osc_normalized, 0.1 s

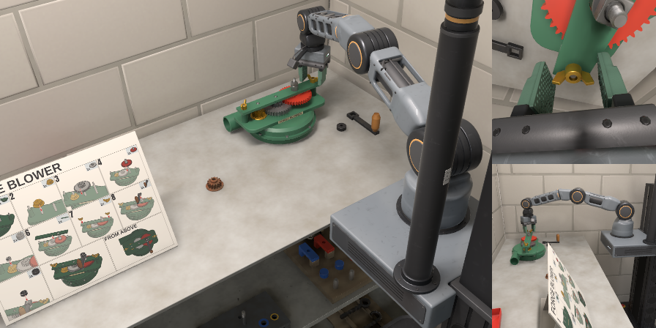R 683 -129 131, 0 0 -100, 86 50 0, 50. Base. Camera -552 787 1015, 69 -37 -62, -52 -85 -7

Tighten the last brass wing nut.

[0.000, 0.000, 0.000, -0.001, 0.000, 0.304, -0.06, 0.000, 0.000, 0.000]
